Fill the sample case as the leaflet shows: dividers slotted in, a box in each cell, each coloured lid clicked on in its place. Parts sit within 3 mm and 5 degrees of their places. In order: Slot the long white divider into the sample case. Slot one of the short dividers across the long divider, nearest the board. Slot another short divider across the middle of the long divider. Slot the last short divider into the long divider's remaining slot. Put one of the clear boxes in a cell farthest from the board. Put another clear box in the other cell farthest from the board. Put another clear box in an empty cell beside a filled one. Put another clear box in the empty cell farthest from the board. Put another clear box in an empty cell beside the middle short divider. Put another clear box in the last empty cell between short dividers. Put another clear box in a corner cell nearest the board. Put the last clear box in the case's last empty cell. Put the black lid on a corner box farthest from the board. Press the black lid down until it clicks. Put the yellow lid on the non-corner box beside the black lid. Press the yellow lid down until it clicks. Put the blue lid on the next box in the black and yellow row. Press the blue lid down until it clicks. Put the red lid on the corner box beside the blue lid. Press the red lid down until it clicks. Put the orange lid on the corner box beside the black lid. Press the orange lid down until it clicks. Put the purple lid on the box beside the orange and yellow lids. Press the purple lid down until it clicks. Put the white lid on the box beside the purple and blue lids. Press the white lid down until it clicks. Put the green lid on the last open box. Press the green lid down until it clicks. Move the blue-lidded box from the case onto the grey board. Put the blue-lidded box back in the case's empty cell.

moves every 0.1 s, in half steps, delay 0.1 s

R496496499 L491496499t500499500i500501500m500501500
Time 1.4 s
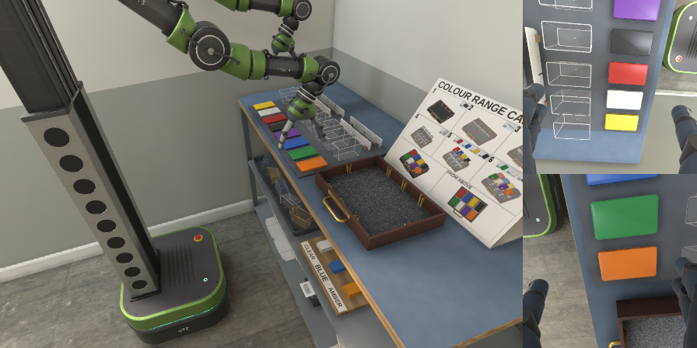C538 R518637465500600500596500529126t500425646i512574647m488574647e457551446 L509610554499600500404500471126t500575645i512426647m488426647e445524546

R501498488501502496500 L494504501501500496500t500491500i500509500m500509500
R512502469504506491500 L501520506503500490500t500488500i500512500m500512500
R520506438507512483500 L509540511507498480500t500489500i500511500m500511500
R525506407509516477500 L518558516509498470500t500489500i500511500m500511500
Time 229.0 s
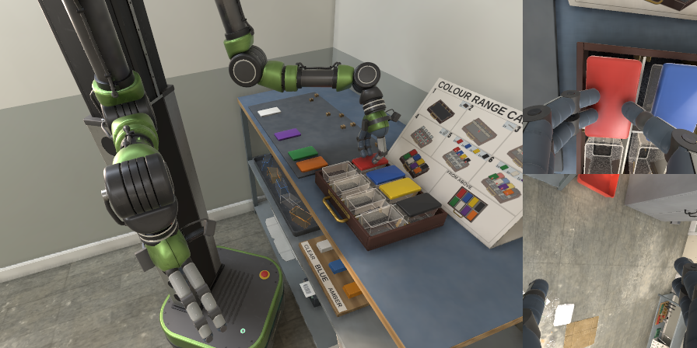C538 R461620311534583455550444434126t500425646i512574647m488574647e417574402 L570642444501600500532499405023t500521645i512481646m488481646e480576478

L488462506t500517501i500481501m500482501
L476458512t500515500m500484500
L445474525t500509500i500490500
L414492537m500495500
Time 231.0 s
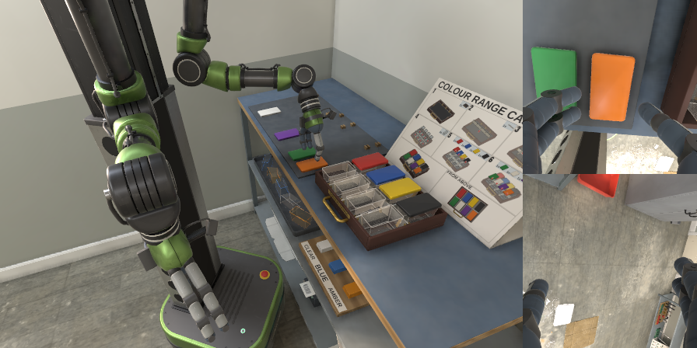C538 R462620311533583455550444434126t500425646i512574647m488574647e417574402 L527646463500600500532500405060t500539646i512462647m488462647e436574483

L500544500
L500550500
L500546500
L497538500
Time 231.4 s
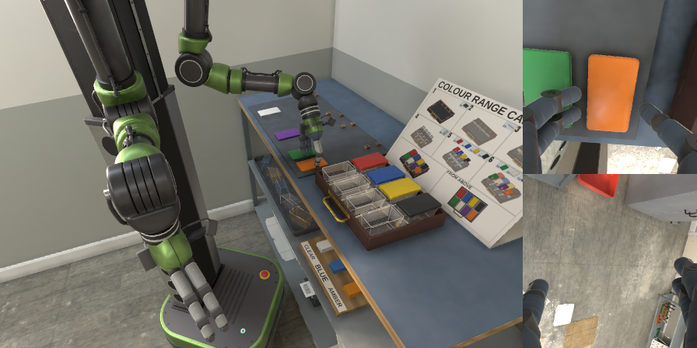C538 R462620311533583455550444434126t500425646i512574647m488574647e417574402 L526653463500600500531500405060t500539646i512462647m488462647e438574483

L497524500
hold
hold
hold
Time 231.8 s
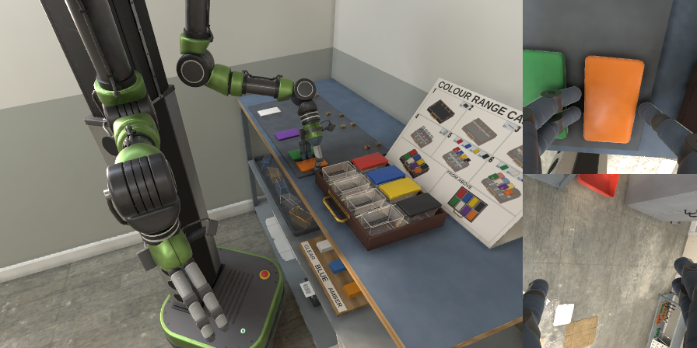C538 R462620311533583455550444434126t500425646i512574647m488574647e417574402 L526657463500600500531500405060t500539646i512462647m488462647e439575483

hold
Lt500495500i500505500m500505500
hold
Lt500495500
Lt500495500i500505500m500505500
Lt500498500i500501500m500501500
Lt500493498i500505499m500505499
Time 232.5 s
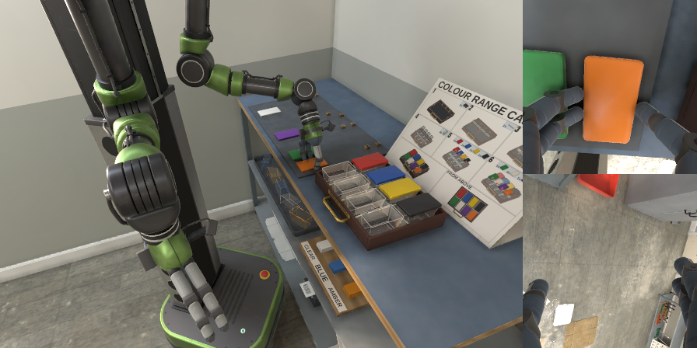C538 R462620311533583455550444434126t500425646i512574647m488574647e417574402 L526657463500600500531500405052t500534645i512465647m488465646e439575483

Lt500489498i500508499m500508499
Lt500487497i500510498m500510498
L500488500i500511498m500511498
L500468500
L500442500
L497422500t500490498i500509499m500509499
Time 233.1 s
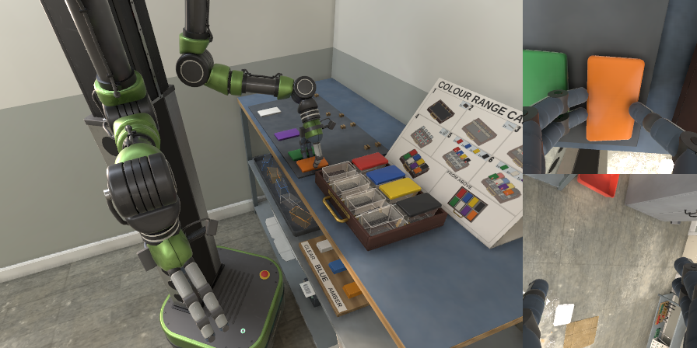C538 R462620311533583455550444434126t500425646i512574647m488574647e417574402 L526654463500600500531500405042t500529644i512470646m488470646e438574483

L501410491m500508499
L510406475
L523424448497500500500t500489498
L538452414494500498500
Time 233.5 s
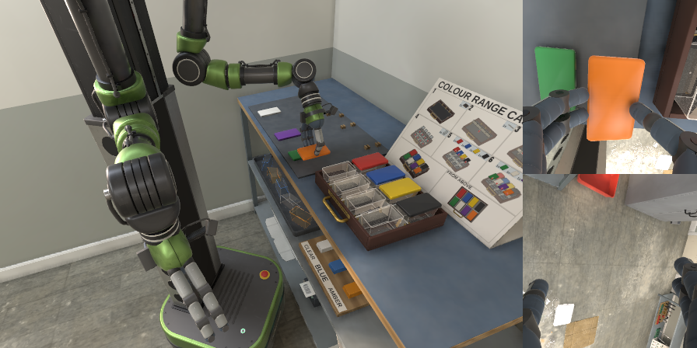C538 R462620311533583455550444434126t500425646i512574647m488574647e417574402 L527640460501600500531500405042t500529645i512471646m488471646e436574484

L549478387491500499500
L556492375491500499500
L556498371491500499500
L556500368491500499500
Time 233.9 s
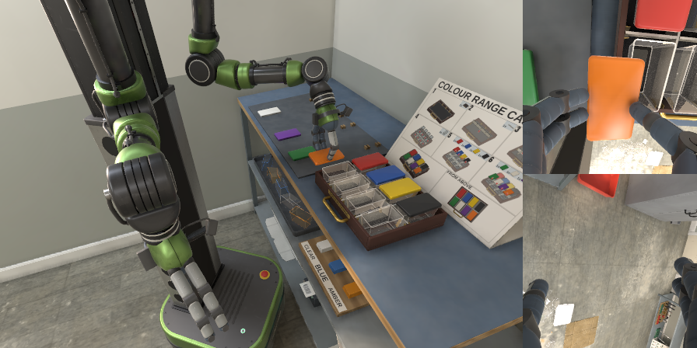C538 R462620311533583455550444434126t500425646i512574647m488574647e417574402 L536635442501600496531496405042t500529645i512470646m488471646e446576487

L556500368491500496500
L556500368491500496500
L556502371491500496500
L555508372490500497500
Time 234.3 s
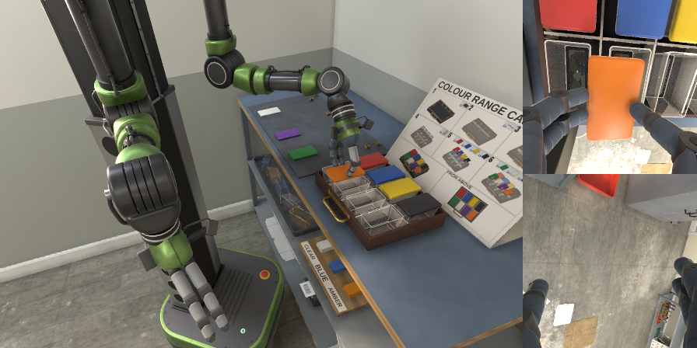C538 R462620311533583455550444434126t500425646i512574647m488574647e417574402 L546636420503600492531492405042t500529645i512471646m488471646e461578483

L550512386
L540514408494500498500
L526510440494500498500
L512506469
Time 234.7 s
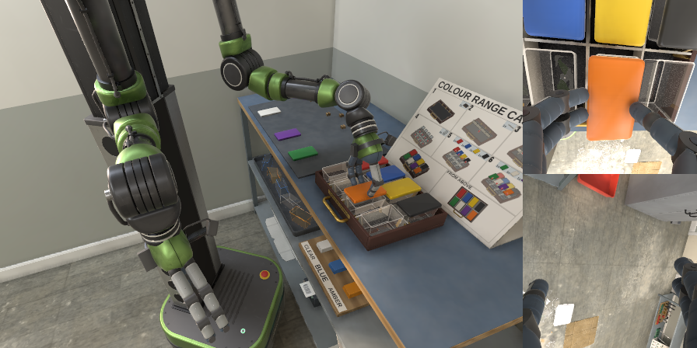C538 R462620311533583455550444434126t500425646i512574647m488574647e417574402 L554638402504599489531488406042t500529645i512471646m488471646e475577474

hold
hold
hold
hold
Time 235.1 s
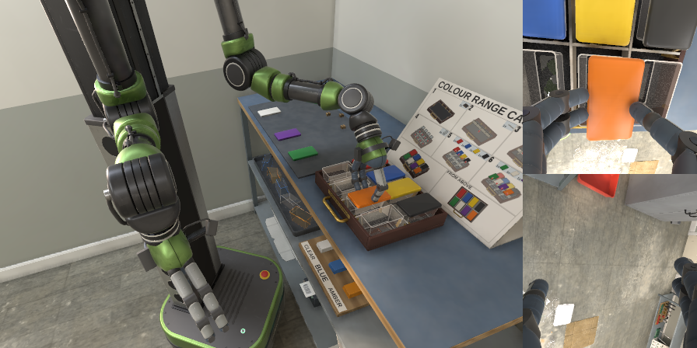C538 R462620311533583455550444434126t500425646i512574647m488574647e417574403 L555638399504599487531486406042t500529645i512471646m488471646e477576472

hold
hold
L507498473
L516498447
L523498428
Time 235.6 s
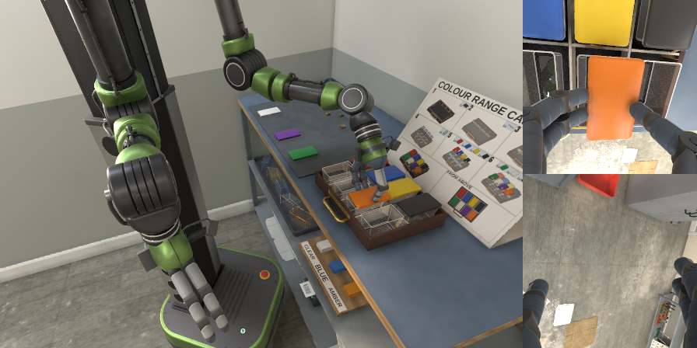C538 R462620311533583455550444434126t500425646i512574647m488574647e417574402 L556638398504599487531486406042t500529645i512471646m488471646e478576472

L522500425
L517504446
L508510471
L500516493
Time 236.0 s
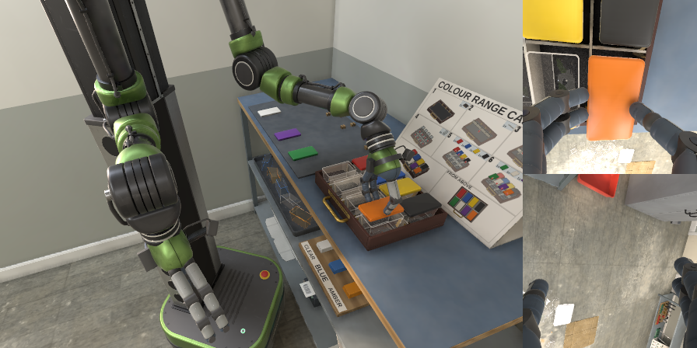C538 R462620311533583455550444434126t500425646i512574647m488574647e417574402 L560639386504599487531487406042t500529645i512471646m488471646e486574464

L497516500
L498516503
L499512502
L499508502
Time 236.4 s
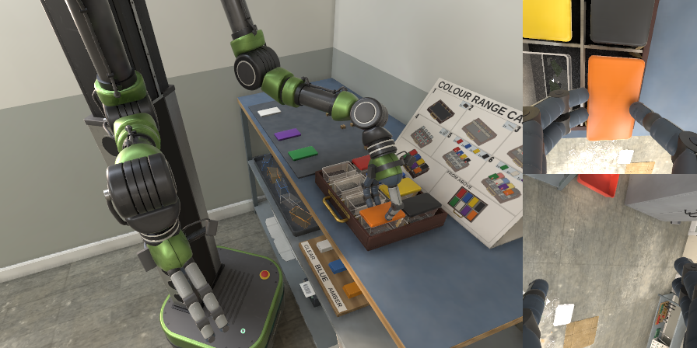C538 R462620311533583455550444434126t500425646i512574647m488574647e417574403 L560642385504599487531486406042t500529645i512471646m488471646e487573463

L499504502
hold
hold
Lt500491497i500506499m500505499
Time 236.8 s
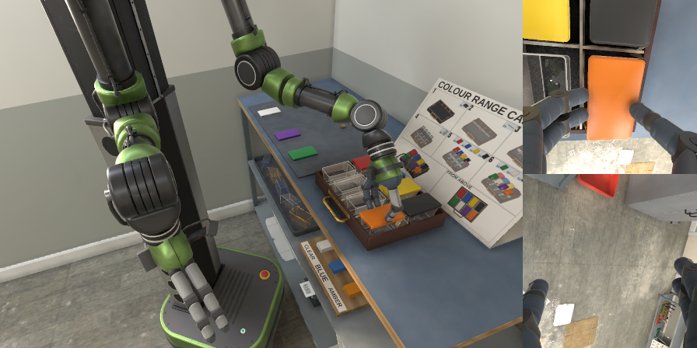C538 R462620311533583455550444434126t500425646i512574647m488574647e417574402 L560643385504599487531486406042t500529645i512471646m488471646e487573463

L499494502t500497499i500502500m500502500
L499480502t500501500i500499500m500499500
L499470502t500502500i500498500m500498500
L499472502t500504500i500496500m500496500
Lt500505500i500495500m500495500
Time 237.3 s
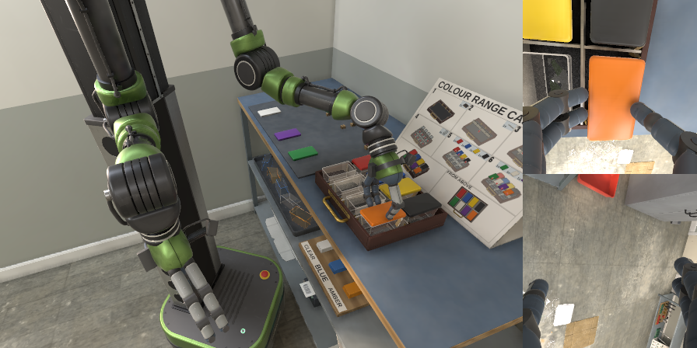C538 R462620311533583455550444434126t500425646i512574647m488574647e417574402 L560640385504599487531486406045t500531645i512469646m488469646e486573463

Lt500505500
hold
L499498502
Lt500502501
L499500502503500500500t500492501i500508501m500508501
L500500497507500500500t500489501i500512501m500511501
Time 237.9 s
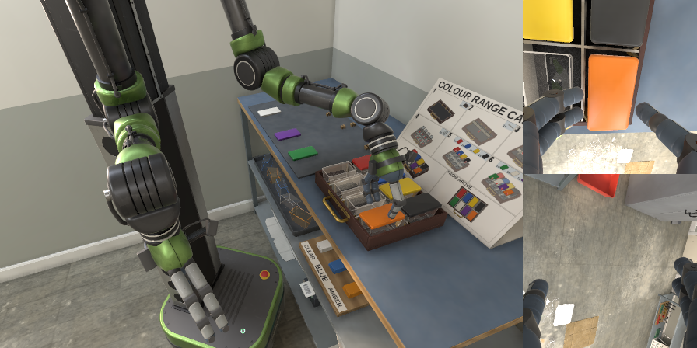C538 R462620311533583455550444434126t500425646i512574647m488574647e417574402 L560639385504599487531486406054t500536645i512465646m488465646e486573463

L501502496512498504500t500488500i500512500m500512500
L500502493514498505500t500487500i500513500m500512500
L502504494514498505500t500498499i500502499m500501499
L502502494515498503500t500498500i500502500m500501500
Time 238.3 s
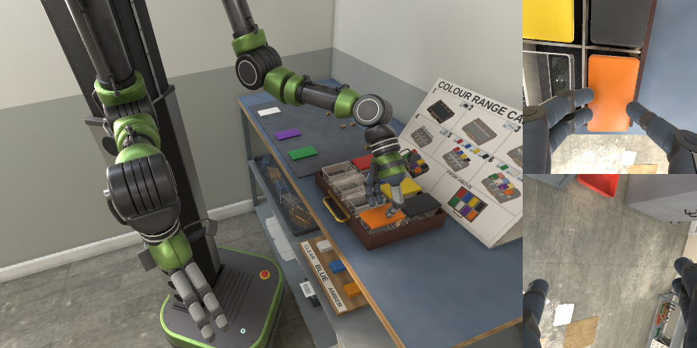C538 R462620311533583455550444434126t500425646i512574647m488574647e417574402 L560639385503600492532492405030t500524646i512477647m488477647e488572461

L500510497512498504500t500499500i500501500m500501500
L498516499t500497500
L498528503i500502500
L498534503t500499500
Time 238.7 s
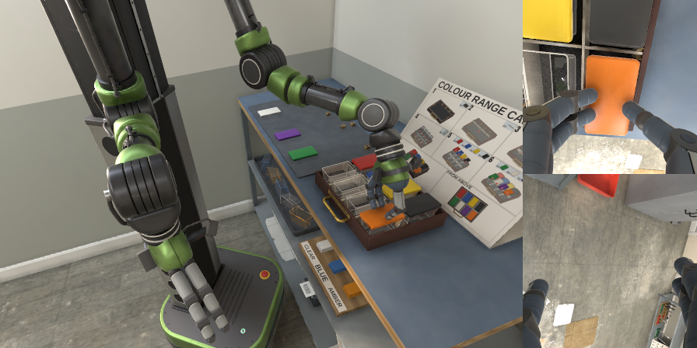C538 R462620311533583455550444434126t500425646i512574647m488574647e417574403 L561641384500600499533499406025t500521646i512479647m488479647e491571458

L496536505t500499500i500502500
L496536505502500501500
hold
hold
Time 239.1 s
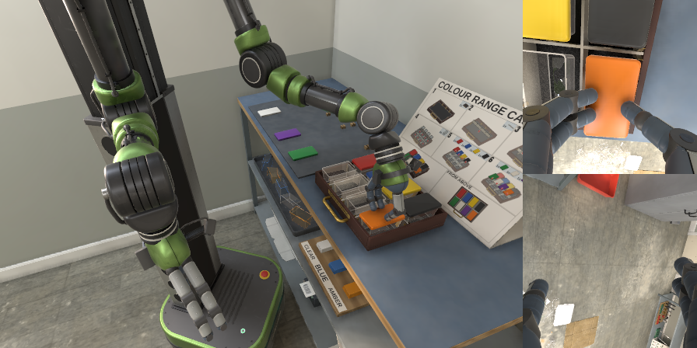C538 R461620312534583455550444434126t500425646i512574647m488574647e417574402 L561642384501600499533499406025t500520645i512479646m488479646e492570457

hold
hold
L497502508i500502500
L496474509t500504501i500498501m500497501
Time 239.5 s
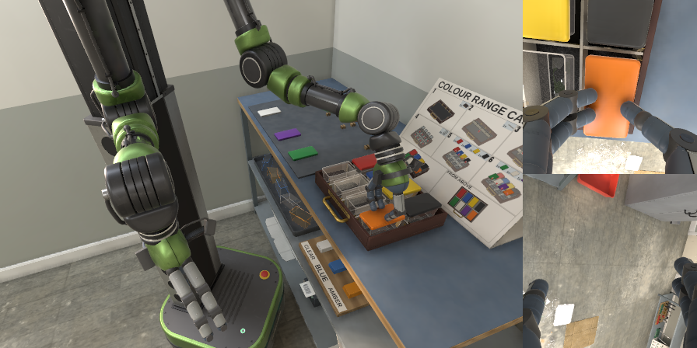C538 R461620312533583455550444434126t500425646i512574647m488574647e417574402 L561642384501600500533500406025t500520645i512479646m488478646e492570456

L492462519t500512501i500489501m500489501
L487456532t500518500i500483500m500484500
L471472571t500516500i500485500m500486500
L458488603
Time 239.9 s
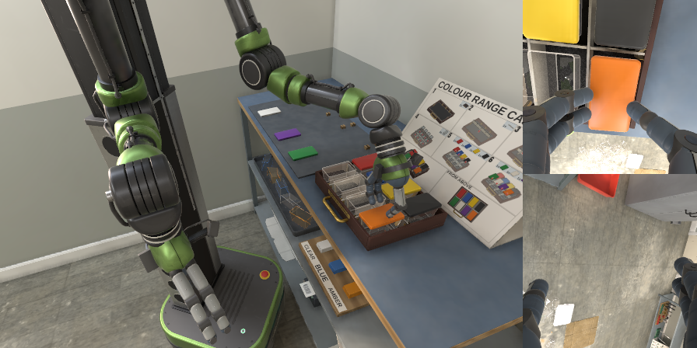C538 R463620311533583456550445434126t500425646i512574647m488574647e417574402 L560638386500600500533500406042t500530646i512471647m488471647e490572459

L450500627
L448504633
L447506635
L447506635
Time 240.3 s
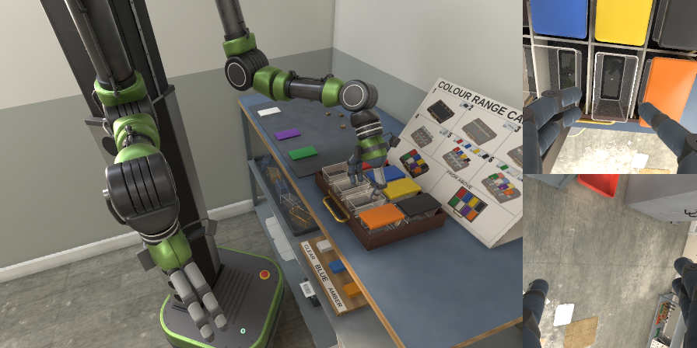C538 R462620311533583455550444434126t500425646i512574647m488574647e417574403 L553636405500600500533500406060t500539646i512463647m488462647e477576472

L447506635
L447506635500502500500
L446506636
L446506636
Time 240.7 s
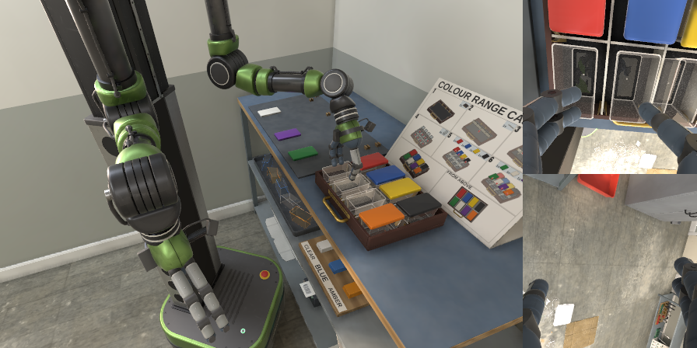C538 R462620311533583455550444434126t500425646i512574647m488574647e417574402 L544637427500600499533499405060t500539646i512462647m488462647e461578483

L447506635
L447508635
L446510633
L447512635
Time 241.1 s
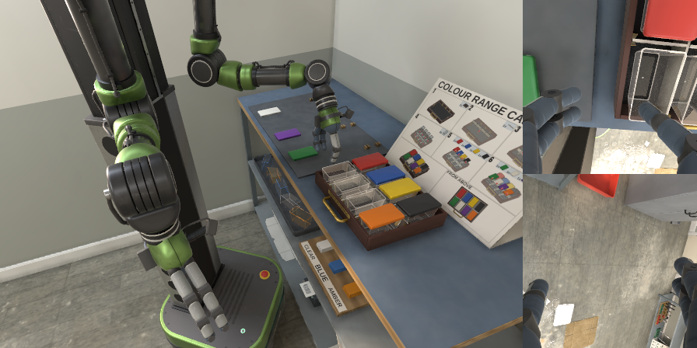C538 R462620311533583455550444434126t500425646i512574647m488574647e417574402 L535639450500600499532499405060t500539646i512462647m488462647e445576486

L448514633
L448516633
L448518633
L447518635
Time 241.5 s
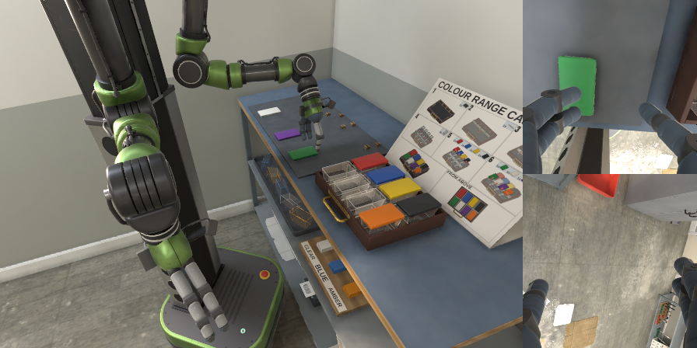C538 R462620311533583455550444434126t500425646i512574647m488574647e417574402 L526641472501600498532498405060t500539646i512462647m488462647e436574478

L449516636
L449516636
L449516636503502502500
L450516631
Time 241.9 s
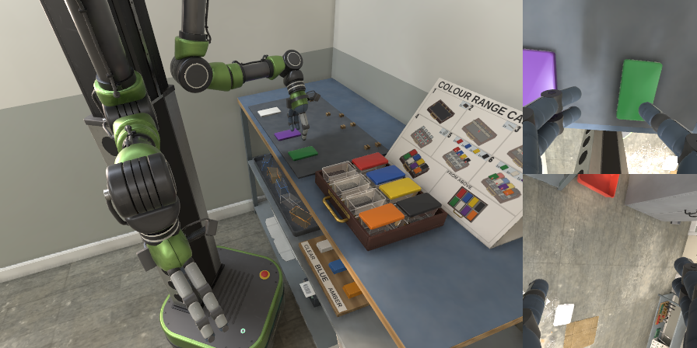C538 R462620311533583455550444434126t500425646i512574647m488574647e417574402 L517643495501600498532498405060t500539646i512462647m488462647e440573466

L456514612
L467510587
L480506555
hold
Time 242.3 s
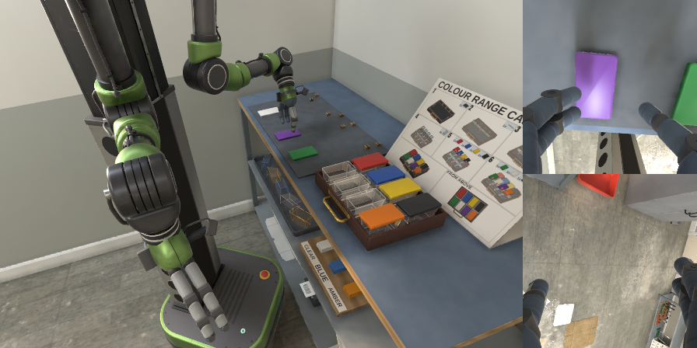C538 R462620311533583455550444434126t500425646i512574647m488574647e417574402 L510646514501600499531499405060t500539646i512462647m488462647e450575465

hold
hold
hold
hold
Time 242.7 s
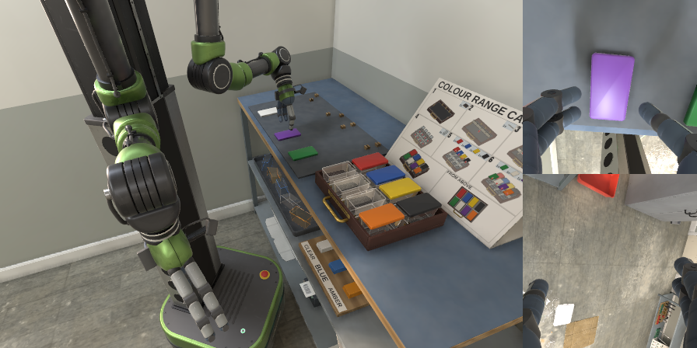C538 R462620311533583455550444434126t500425646i512574647m488574647e417574402 L509646517500600500531500405060t500539646i512462647m488462647e452576466

L499500502
hold
hold
L500500500
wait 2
L500514500
L500530500
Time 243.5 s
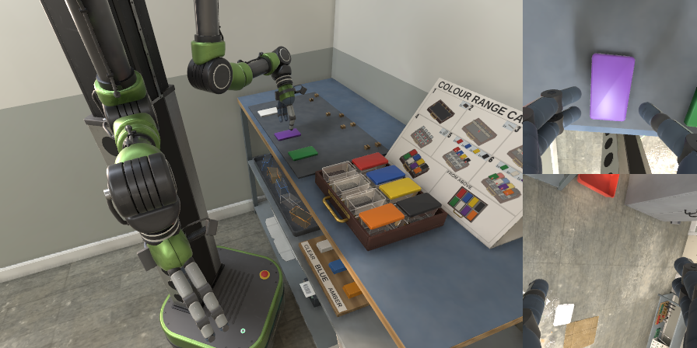C538 R462620311533583455550444434126t500425646i512574647m488574647e417574402 L509646517500600500531500405060t500539646i512462647m488462647e452576466

L498544499
L498550499
L498546499
L499538502
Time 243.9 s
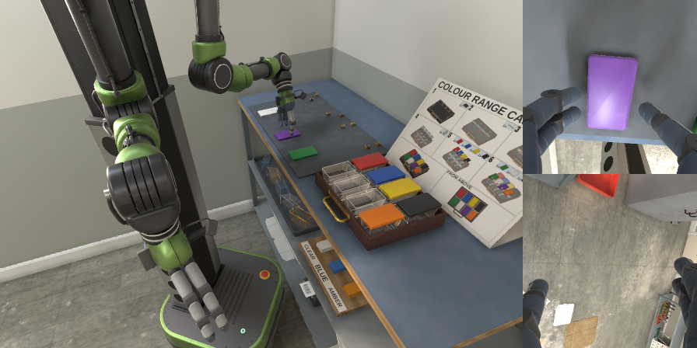C538 R462620311533583455550444434126t500425646i512574647m488574647e417574402 L509652517500600500531500405060t500539646i512462647m488462647e453576467

L499522502
hold
hold
hold
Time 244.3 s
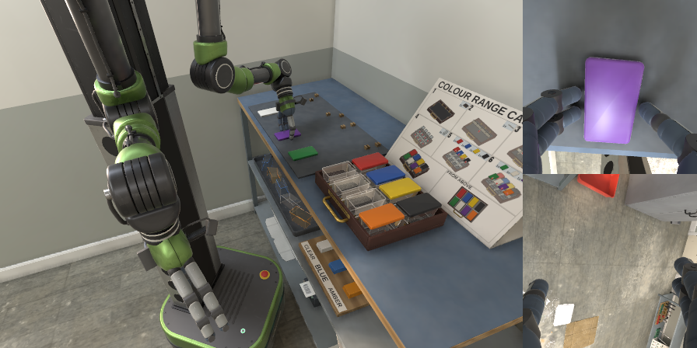C538 R462620311533583455550444434126t500425646i512574647m488574647e417574402 L509657517500600500531500405060t500539646i512463647m488462647e453576468

Lt500495500i500505500m500505500
hold
Lt500495500
Lt500495500i500505500m500505500
Lt500499500i500501500m500501500
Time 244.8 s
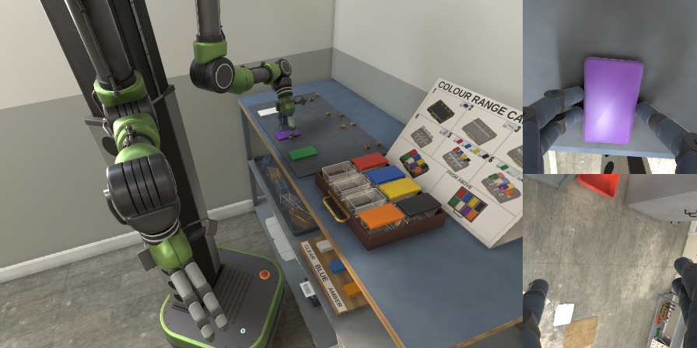C538 R462620311533583455550444434126t500425646i512574647m488574647e417574402 L509657517500600500531500405053t500535646i512466647m488466647e453576468

Lt500495499i500504499m500504499
Lt500491498i500507499m500507499
Lt500487497i500510498m500510498
L498492499
L498474499t500488497i500511498m500511498
L503452492
L508434479t500490498i500509499m500509499
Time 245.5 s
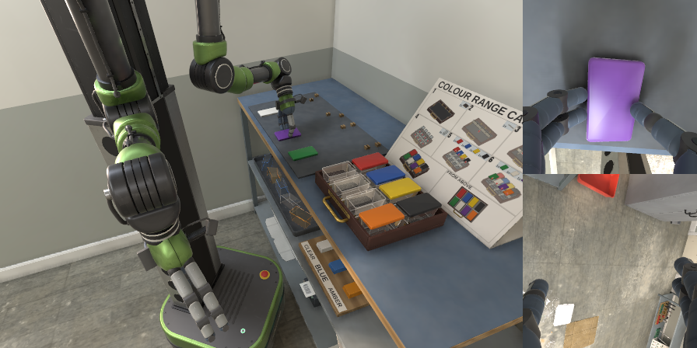C538 R462620311533583455550444434126t500425646i512574647m488574647e417574402 L509655517500600500531500405042t500529644i512470646m488470646e453576468

L518434454498500499500t500490498i500508499m500508499
L529448422t500489498
L539464398497500498500i500508499m500508499
L545472382494500498500
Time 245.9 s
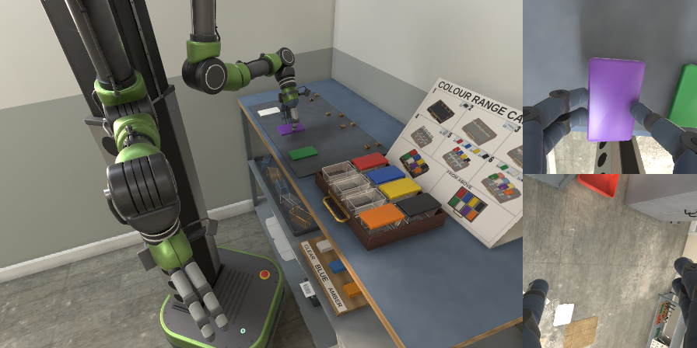C538 R462620311533583455550444434126t500425646i512574647m488574647e417574402 L513645508500600500531500405042t500529644i512471646m488471646e448575465

L546476378
L547478376492500497500
L547478376
L547480376492498497500
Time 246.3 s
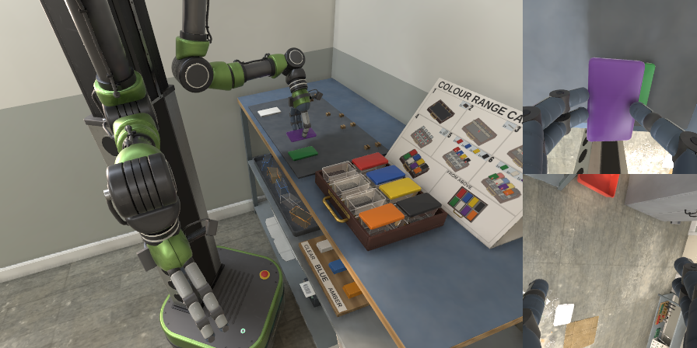C538 R462620311533583455550444434126t500425646i512574647m488574647e417574402 L521641488501600498531497405042t500529645i512471646m488471646e439574469

L547480376492498497500
L550478376492500497500
L550480376492500497500
L550484376492500497500
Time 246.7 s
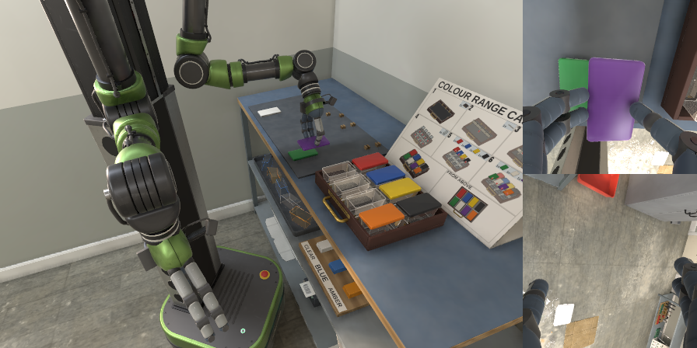C538 R462620311533583455550444434126t500425646i512574647m488574647e417574402 L529637467502600495532495405042t500529645i512471646m488471646e437574478

L549488375492500497500
L549492375492500497500
L550496373
L551500374494500498500
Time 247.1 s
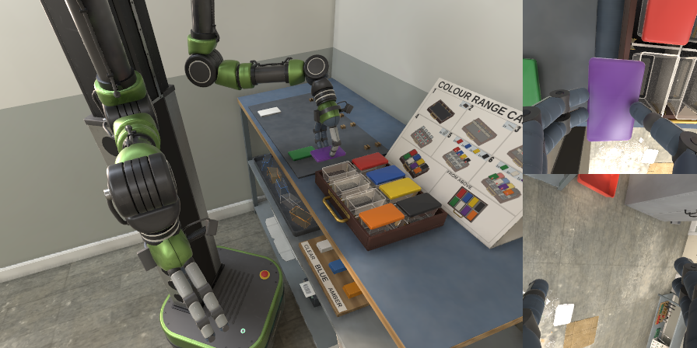C538 R462620311533583455550444434126t500425646i512574647m488574647e417574402 L538636447503600492531491405042t500529645i512471646m488471646e445576485

L550504376492500497500
L548510379
L543512393494500498500
L535512414
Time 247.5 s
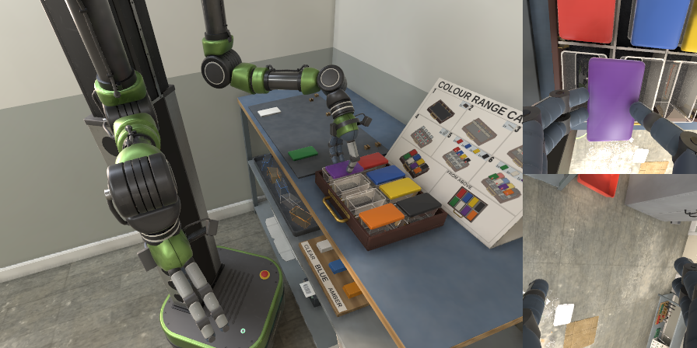C538 R462620311533583455550444434126t500425646i512574647m488574647e417574402 L546637426503599489531489406042t500529645i512471646m488471646e458578484

L524510443497500498500
L512506469
hold
hold
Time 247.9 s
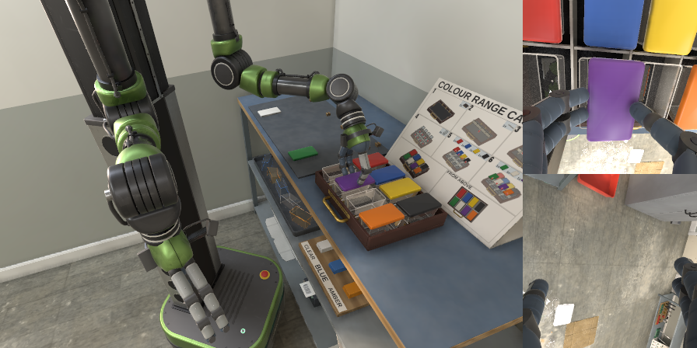C538 R462620311533583455550444434126t500425646i512574647m488574647e417574402 L551638416504599488531487406042t500529645i512471646m488471646e467578480

hold
hold
L506500475
L515500449
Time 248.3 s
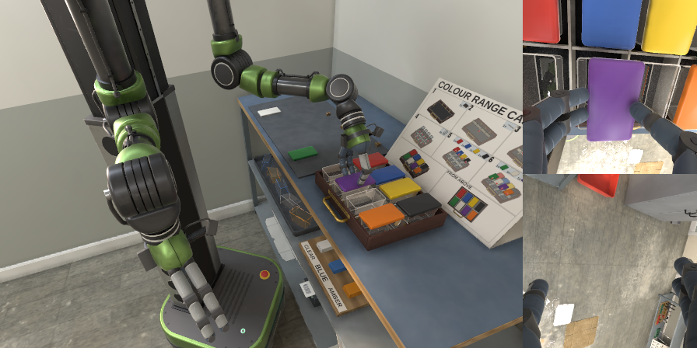C538 R462620311533583455550444434126t500425646i512574647m488574647e417574402 L551639416504599488531487406042t500529645i512471646m488471646e467578480

L523498428499500502500
L522498425
L516504447
L507510473
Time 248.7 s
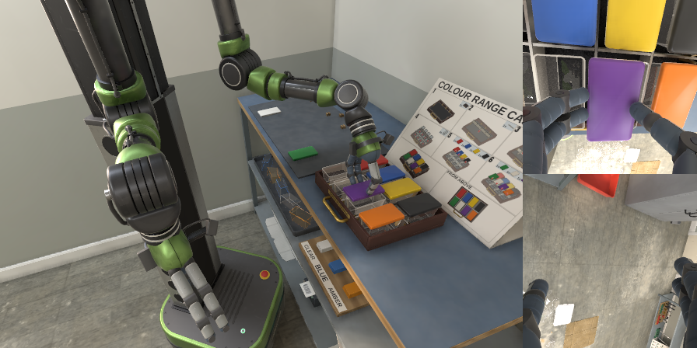C538 R462620311533583455550444434126t500425646i512574647m488574647e417574402 L554639405503599487531487406042t500529645i512471646m488471646e474577476

L499516492
L498516499
L499516502
L499514502
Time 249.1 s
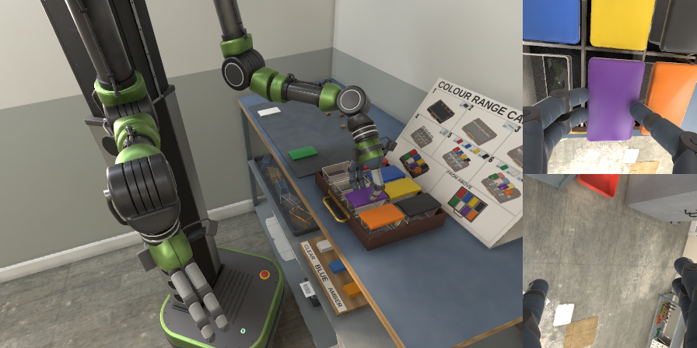C538 R462620311533583455550444434126t500425646i512574647m488574647e417574402 L555641403504599487531487406042t500529645i512471646m488471646e476577474

hold
hold
hold
hold
L499500502
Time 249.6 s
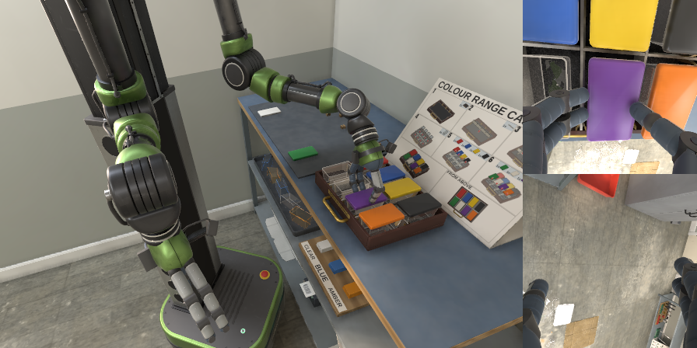C538 R462620311533583455550444434126t500425646i512574647m488574647e417574402 L555643403504599487531486406042t500529645i512471646m488471646e476577474

Lt500491498i500506499m500506499
L499498502t500497500i500502500m500502500
L499494502t500501500i500499500m500499500
L499482502t500502500i500498500m500498500
L499470502t500504500i500496500m500496500
L497472500t500505500i500495500m500495500
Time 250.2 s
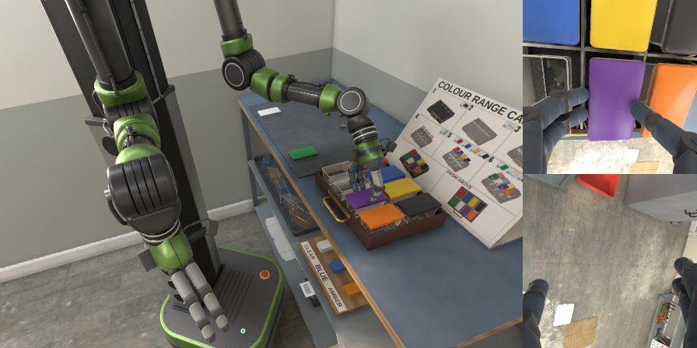C538 R462620311533583455550444434126t500425646i512574647m488574647e417574402 L555642403504599487531487406045t500531645i512469646m488469646e476577474

Lt500505500m500495500
Li500497500
Li500498500
hold
Lt500501501
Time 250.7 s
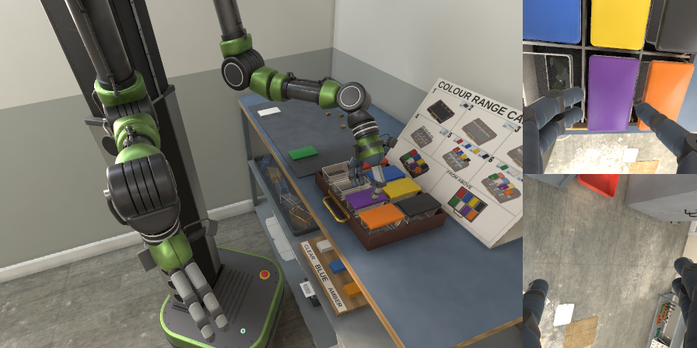C538 R462620311533583455550444434126t500425646i512574647m488574647e417574402 L555639403504599487531487406055t500536645i512465646m488464646e476577474

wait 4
L498498499504500501500t500491500i500508500m500508500
L498500496510500503500t500488500i500512500m500512500
L499502494513500502500t500488500i500512500m500512500
L499502494515500503500t500487500i500512500m500512500
